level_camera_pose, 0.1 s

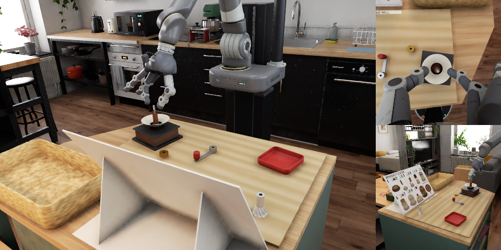R -143 370 1055, -29 92 -26, -75 -5 66, 44, tips 0 -35 176, 30 125 157, 0 32 178, -30 122 160. Base. Camera 534, -2 41 91, 100 6 0
R464593514471592474425495566044t500500500i500500500m500500500r500500500 B500500500

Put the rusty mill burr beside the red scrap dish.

R464598514471592474425495566036t500505500m500495500r500502498
